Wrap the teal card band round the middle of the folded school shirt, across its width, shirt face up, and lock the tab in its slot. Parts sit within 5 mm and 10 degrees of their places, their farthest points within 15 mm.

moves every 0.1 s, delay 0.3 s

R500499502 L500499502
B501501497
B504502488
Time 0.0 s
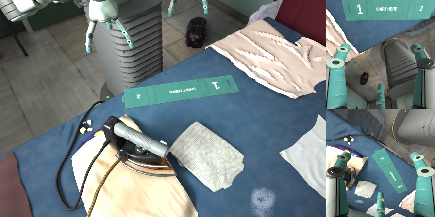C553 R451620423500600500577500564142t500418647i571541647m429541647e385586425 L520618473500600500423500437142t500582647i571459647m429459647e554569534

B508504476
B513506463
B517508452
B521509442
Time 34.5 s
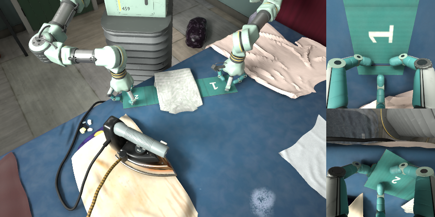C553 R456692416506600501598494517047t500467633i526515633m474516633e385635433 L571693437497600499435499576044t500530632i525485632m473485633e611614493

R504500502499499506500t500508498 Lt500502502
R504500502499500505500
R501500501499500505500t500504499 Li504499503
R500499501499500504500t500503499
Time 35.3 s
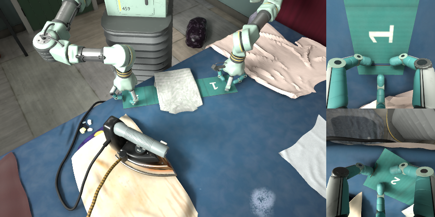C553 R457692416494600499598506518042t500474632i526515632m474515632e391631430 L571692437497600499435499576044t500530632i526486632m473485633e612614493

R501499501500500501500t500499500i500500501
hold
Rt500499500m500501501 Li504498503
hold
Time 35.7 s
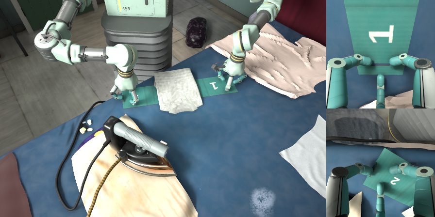C553 R457692417491600499598510517043t500472632i526515632m474514632e393630429 L571692437497600499435499576044t500530632i526485632m473485633e612614493

Rm500501500
Li504497503
hold
R500499501500500499500
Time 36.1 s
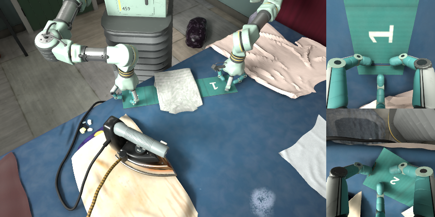C553 R457692417490600499598510517043t500471632i526515633m474514633e394630429 L571692437497600499435499576045t500530632i526485632m473485633e612614493

R501498501500500497500i500501500 Lm504501500
R503497501501500495500
R504497502501500493500t500500501 Li505497503m504501499
R505499502501500492500
R505501502t500501500
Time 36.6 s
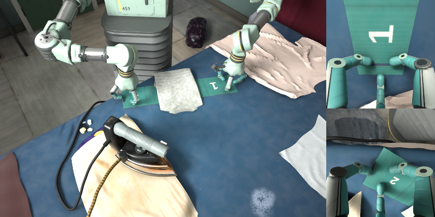C553 R457692417491600499598509517044t500470632i526515633m474515632e393630429 L571692437497600499435499576044t500530633i526485633m473485633e612614493

R505503502
R504503502
hold
R501501501 Lm504501498
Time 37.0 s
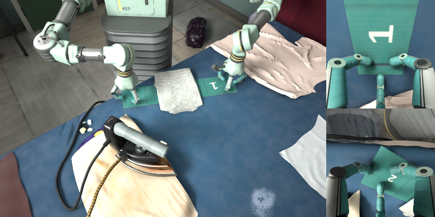C553 R459692417498600499598502517045t500469633i526515633m474515632e391633431 L571692437497600499435499576045t500530633i526485633m473485633e612614493

R499500500 Lt500502501i504496502
R496497500
R493495499500500499500
R489494499500500498500t500500501 L499501501500501502500t500503502
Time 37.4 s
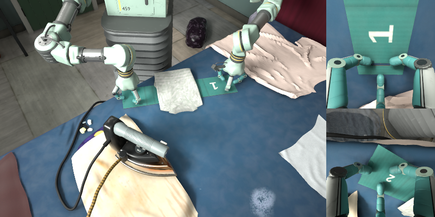C553 R460692417499600500598501518044t500470632i526515633m474515632e391633431 L571692437497600499435499576045t500530633i526485633m474485633e612614493

R487496499501500497500 L499501501500501503500
R488498499501500496500 L500500501500500504500i504497503
R490500499501500495500 L500500501500500503500
hold
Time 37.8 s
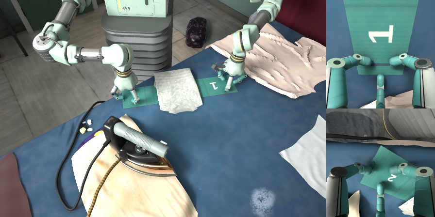C553 R458691417500600500598500518044t500470633i526515633m474515632e390633431 L571692437496600499435498576045t500530632i527484632m474485633e612614493

R496500500t500500499
Lt500501501i502498502
hold
hold
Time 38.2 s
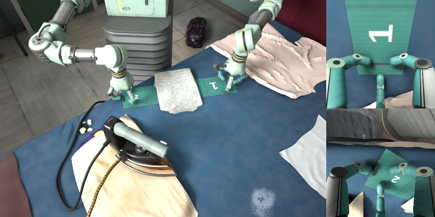C553 R456691416504600501598495517044t500470633i526515633m474515632e385634433 L571692437493600499436496576046t500531633i528484633m474485632e612613495

hold
Li501498501
R499500500 Lm503501499
Li501499501
Lt500500501i500499501
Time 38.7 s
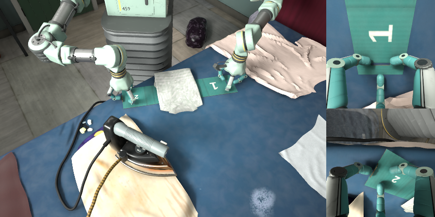C553 R456691416505600501598495518044t500470632i526515633m474515632e384635433 L571692437493600499436496576046t500531633i528484633m474485632e612613495

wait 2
R500501501500500499500
R502503501500500498500 L500501501i499500501
R504503502 L499501501m502501500
R506502502 Lt500499501
R507501503 L497501501
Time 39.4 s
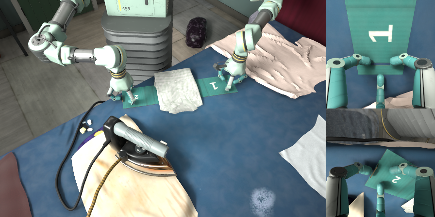C553 R456692416505600501598495518044t500470632i526515633m474515632e384635433 L571692437493600499436496576046t500531634i528484633m474485632e612613495

R508501503 L496501501i499500500
L495501500
R504500502t500500501 Li499501500
R502498502501500499500 L497497500500500501500m503502499
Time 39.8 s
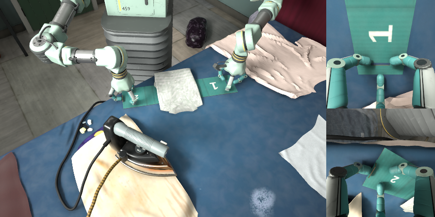C553 R457693416507600501598493518044t500470632i526515632m474515632e385636433 L571692437493600499436496576046t500530634i527484633m474485633e612613495

R500495501501500498500t500503500 L498493501499500502500i499501500
R499490501501500496500t500504500 L498488501499500503500t500501500i500501499
R499485501501500495500t500505499 L498481501499500505500
R501480502501500494500t500505499 L497475501499501506500t500500498m505503498
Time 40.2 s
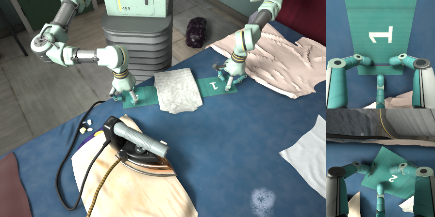C553 R458692417506600501598494517046t500466633i526515633m474515632e386636433 L571692437493600499435496576045t500530634i526484633m473484633e612614494

R503476503501500493500t500505498 L495470501499500507500
R505472503501500492500t500505498 L492466500498500508500t500500499
R508469503501500491500t500506498 L489463499498500509500m505504498
R511468504502500490500 L485462499498500510500m506504498
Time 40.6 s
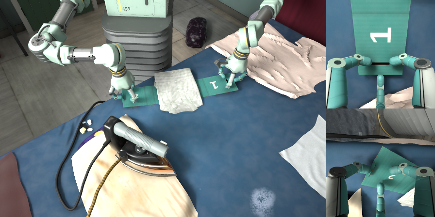C553 R458689416510599502598490517046t500468634i526515633m474515632e384635433 L571688437489599498436494576045t500530634i526485632m472484633e612612497

R513470504502499490500t500506497 L483464499498501510500
R511478504501499492500t500507497 L485473499499501508500m507504497
R508487503 Lm507504497
Lm506504498
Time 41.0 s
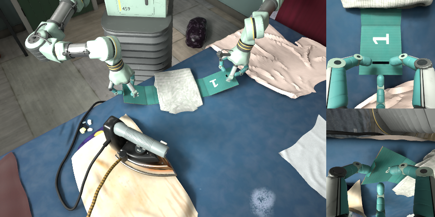C553 R460680417519598503597480517045t500468633i526515633m474515632e382633434 L568677436480598496436490576046t500530633i526485632m472484633e612609500

L496497501
L497499501500500501500m504503500
Rt500501501
R502499502501500499500 L496498501m503502501
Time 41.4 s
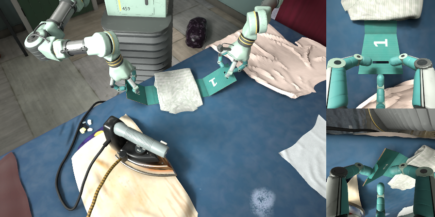C553 R462676417524597504595476517043t500472631i526515633m474515632e382633433 L566672436475597496437488577043t500530633i526485632m475486631e612609501

R506493503501500497500t500500502 L491492500500500503500
R511486504501500494500 L484483499499500506500m502502501
R519480505502500491500 L475475497498500509500m502502501
R525476506502500488500t500501501 L467471496498500512500
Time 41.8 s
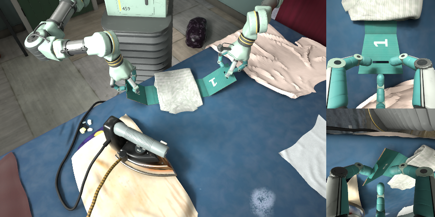C553 R463675417524597504595475517043t500472631i526515633m474515632e382633433 L566671436475597496437488577043t500530633i526485632m475486631e612609501

R530475507502500487500 L460471495498500513500m502501501
R534476508502500486500t500498503i502501501m498501501 L455473494498500514500t500502501i502498501m499499503
R538479508503500486500t500496503 L451477493498501515500
R540483508503500485500t500496502 L448481493497501516500m495497504
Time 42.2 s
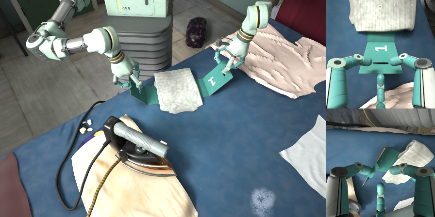C553 R468669418532594506593467516043t500472632i526515633m474515632e383633433 L559664435468594494438484577043t500530633i526485632m476486631e612609500

R538490508503500483500t500496501i501500500 L447487493497500517500i501500500m494497504
R534499508503500481500 L448494493497500519500m493496504
R530507507503500480500t500498500 L451504493497500520500m493495504
R527513506503500480500 L456513494497500521500m492495504
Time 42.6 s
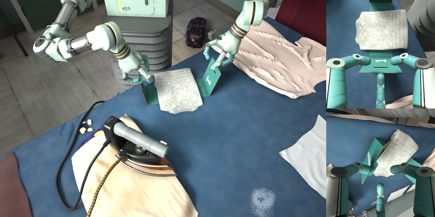C553 R480663420545589508588454515047t500469634i527516633m472516633e389636432 L545657432454589492441477578044t500532633i528484633m477487631e612610495

R523518505503500481500t500499500 L462520495497500519500m498499500
R520520505503500484500 L469523496497500517500
R516521505502500487500 L474525497497500513500m501501498
R512520504501500490500t500499502i502501502m498501502 L480524498498499510500t500502502i502499502m499500501
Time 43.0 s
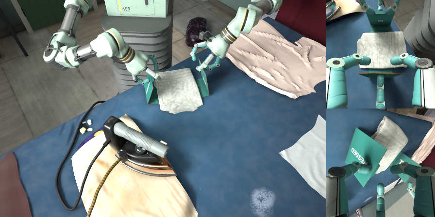C553 R489665422562578511577437514049t500466634i528516633m472516633e392647435 L531658430438578490447468578050t500532634i528484633m470482635e611613491

R503517502500500495500 L492522500499499504500m499499502
R493514500500500500500t500498503i504502504m496502504 L505520502500500499500t500502503i504498505m496498505
R485513498499500506500t500496504 L517522505501500494500t500503503m497498505
R481515498498500510500i503502504m497502504 L524524506501500490500i502498503m496498505
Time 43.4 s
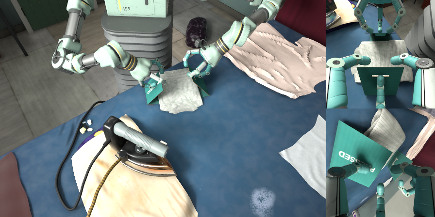C553 R495671423571569513568427512051t500466635i529516634m471517634e394659441 L523666428428568488451463579051t500533635i529484634m470483634e611616489

R479516498498500512500t500491505i503502504m497502504 L528526507502500489500t500503504i502498504m496497506
R478517497498500512500t500495502m498501503 L529525506502500488500t500503503m496497505
R478516497498500511500t500497503i503502505m497502505 L530524506502500489500t500504505i503498505m495497506
R479514497498500510500t500501501i501501503m499501503 L527521506501500490500t500502502
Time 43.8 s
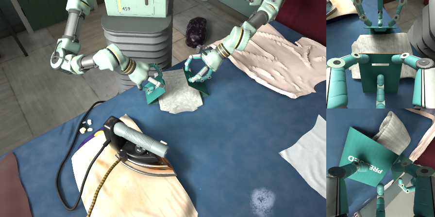C553 R491676422568572512571431513059t500463639i533519639m467519639e392660442 L527673429432572488449465579059t500536638i533481639m466481640e611616490

R483511498498500509500t500498505i504502505m496502505 L521517505502500490500t500505505i504498505m494497505
R489508500498500509500i502501503m498501503 L514512504502500489500m496498503
R497505501498500510500t500495503i505503503m496502502 L505507502502500488500t500506503i505497502m495497502
R503503502498500512500i504502502 L497504501502500487500t500505501i505497501m496498500
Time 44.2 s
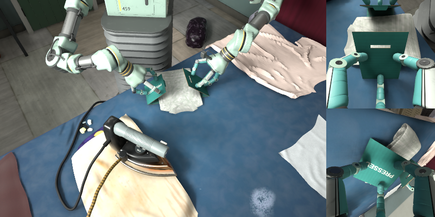C553 R485681421559580511579440514067t500459642i536521644m464521644e389657441 L536680431440579490446469578069t500540643i536479644m461477647e611615492

R507502502498500513500t500495500i507503501m495502500 L492502500502500487500t500505500i506496500m493496499
R509501502498500512500t500497500i505502500m498501500 L490502499502500487500i505497500m492495498
R509501502498500511500t500494501i507504500m495503501 L489502498502500488500t500504500i506496500m489494498
R509500503498500510500t500494501i506504500 L489501498502500488500i505497500m489494498
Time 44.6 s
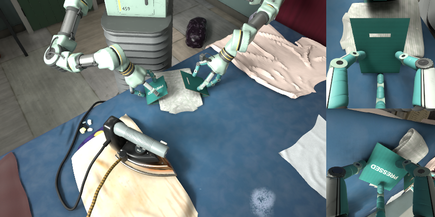C553 R483683421552585509584447515076t500454646i540524647m461523646e389653439 L539683431448585491443474578076t500547647i541477647m461477649e611616491

R508500503498500509500t500492500i507505499m495503500 L489502499502500488500t500505500i507496500m488493499
R508501503498500508500t500493500i506504499m495503500 L489503499502500489500t500504500i508496500m490494499e489511471
R508501502499500506500t500493500i503502500m493505500 L489503499502500489500t500505500i508496500m491494499e489509471
R507501502499500505500t500497500i499499500 L489503499502500490500t500503500
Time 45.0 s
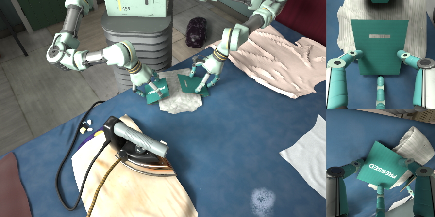C553 R485684421541591507589458516087t500449647i547527647m456525647e395648435 L537684431460591493440480577088t500551647i545473647m455474647e609619484

Rt500498500m495504500
L494502500i503500500m497498500
Ri498499500m498502499 Lt500497500i497503500m505503501
Rt500501500i497499500m501499500 Lt500495500i492505500m510506501
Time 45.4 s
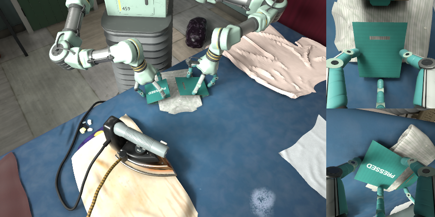C553 R488684422534594506592465516100t500442647i552530647m451528647e400644432 L534685430470595494438485577103t500556647i552469647m446469646e607622477

R500500501500500500500m502498500
Ri496499500
Rt500501500m502499500
Rt500505500i493496500m507496500 Li495503501m502501501
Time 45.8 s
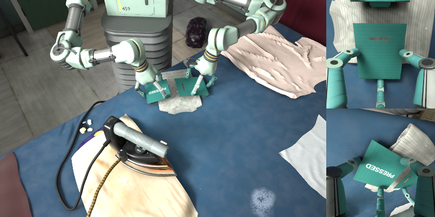C553 R488684422533594506593467517102t500442647i551529646m449530646e402644432 L533685430474596495437487577100t500556647i552470646m451472646e605623474

L499500500t500499500i496502500m501500500
R501500501500501500500t500505500i494497500m507496500 L498500499501501499500i497501500
Rt500505500m504498500 Lt500501500m499499500
R503499502500501499500t500504500i499499500m501499500 L497500500m498499500
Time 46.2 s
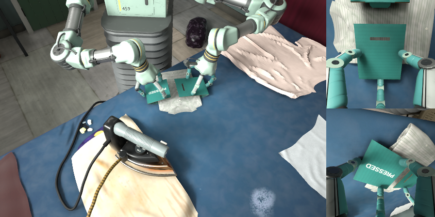C553 R488684422533594506593467517098t500443647i548528646m450529646e402644432 L533685430473596495437487577093t500554647i549472646m454474647e605623474

R504497502500500496500t500503500i501500500m499500500 L495499500t500502500i500500501m497499500
R504496502501500494500m499501500 L493499500501500499500t500503500i502499501m497498500
R504493501501500492500t500502500i502501500m498501500 L491497500501500498500
R504490501501500492500 L491495500501500497500i503499500
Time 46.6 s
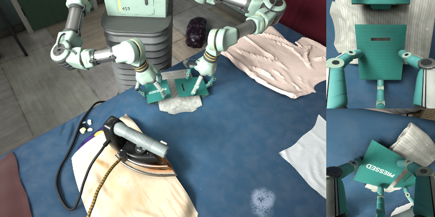C553 R488684422533594506593467516089t500444646i544525646m455526646e402644432 L533685429474596495438487577092t500554647i548473646m454473647e605623473

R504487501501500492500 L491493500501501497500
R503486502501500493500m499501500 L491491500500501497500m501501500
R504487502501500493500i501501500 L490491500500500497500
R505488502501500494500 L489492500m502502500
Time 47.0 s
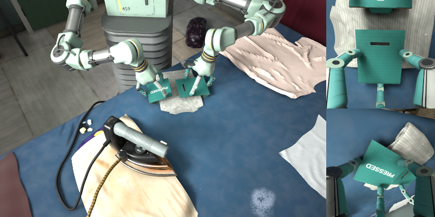C553 R490683422539592507591460515092t500443646i545526646m454526646e401646433 L531685429476597496437488577099t500557647i550471647m449470647e604624471

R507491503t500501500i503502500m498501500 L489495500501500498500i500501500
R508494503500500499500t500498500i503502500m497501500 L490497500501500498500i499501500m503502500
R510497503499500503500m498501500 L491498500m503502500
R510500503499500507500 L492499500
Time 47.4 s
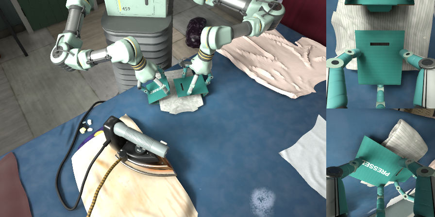C553 R492679422545589508588454515092t500445646i546526646m453527646e400647434 L529683429478598496437489577100t500557647i551471646m449471646e602624467

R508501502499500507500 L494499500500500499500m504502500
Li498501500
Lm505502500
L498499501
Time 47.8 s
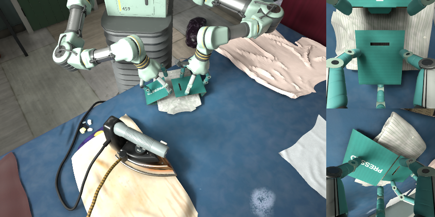C553 R495679423543590507589457515097t500442646i549528646m451528646e403646433 L526682428480598497437490577100t500557647i550471646m449471646e600625464

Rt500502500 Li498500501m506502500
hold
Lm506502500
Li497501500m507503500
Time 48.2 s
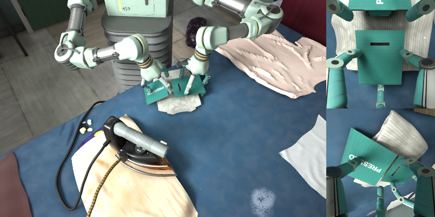C553 R495679423540592507590460515098t500442646i549528646m451528646e406644431 L526682428480598496437490577099t500557647i550472646m449471646e600625463

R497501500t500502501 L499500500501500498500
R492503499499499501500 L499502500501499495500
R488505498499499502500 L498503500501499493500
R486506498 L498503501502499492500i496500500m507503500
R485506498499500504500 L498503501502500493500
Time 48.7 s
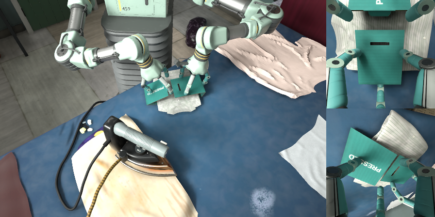C553 R495679423540592507590460515097t500442646i549528646m451528646e406644431 L526682428480598496437490577099t500557647i550472647m449471646e600625463

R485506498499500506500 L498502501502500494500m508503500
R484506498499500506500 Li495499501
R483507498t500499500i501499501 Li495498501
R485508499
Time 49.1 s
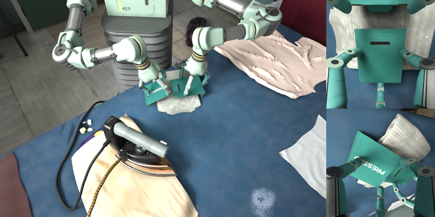C553 R492681422538592506591462516096t500445647i549529646m451529646e403644432 L526683428486599497436493577099t500557647i551473646m450471646e597625459

R490508500501500500500i501498501m500497501 Lm502501500
R496508501501500499500t500498499i500497500m500496501
R500507502i500496500m500495501 Lm500500501
Ri500495500m500494500 Lm499500500
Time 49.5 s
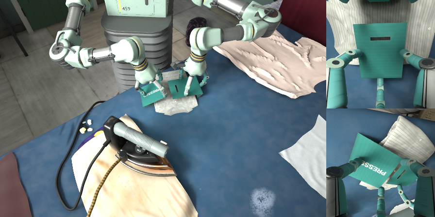C553 R488682421533594505593467517099t500444647i550530647m451531646e401642431 L526684428489599498436495577094t500557647i548472647m455473647e596625458

Rt500496500i500495500m500493500 Li500500501m498500500
Rt500496501i499495500m500493500 Li501501500m497499500
Lm497499500
Rm501493500 Li502501500
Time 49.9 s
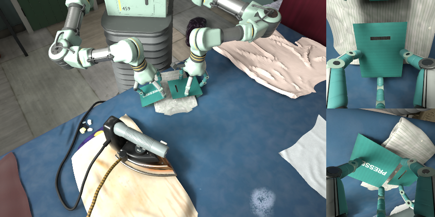C553 R487683421533594506593467517099t500445646i550530647m450531647e401642432 L526684428489599498436495577094t500557647i546471647m455473647e596626457

Ri499496500m501493500
R499505501t500496501 Li502500500
R500502501500500503500m501492499 L498500501500499500500
R500499500498498510500 L498501502500497501500i502500500
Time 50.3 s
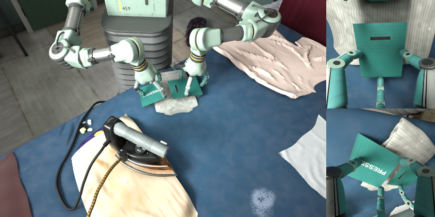C553 R488683421532595506593467517098t500444646i550528647m450530647e401642431 L526684428490599498436495577096t500557647i547471647m452472647e596626457

R497498498498498511500t500496501 L498502502500497502500i502500500
R491498497498498509500t500498501m502493500 L499502502499498504500
R486499497499500504500t500501500i499499500m502495500 L500501502499499505500
R481500498499500500500t500503499m501496500 L500501502499499505500i499500500
R481502498500501497500 L499500502499500504500
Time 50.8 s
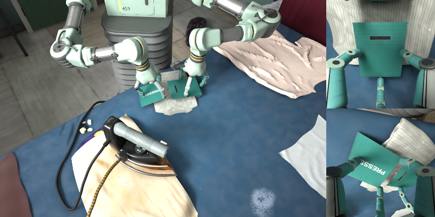C553 R488683421527596505594472519099t500441647i550527646m450527646e405638430 L525684428489599498435494576097t500557647i549472647m451472647e596626457

R484503498501500495500i498500501m501498501 L499500501500500503500
R489503499501500495500t500501500 L499500501500500502500i497500500
Rm502498501
hold
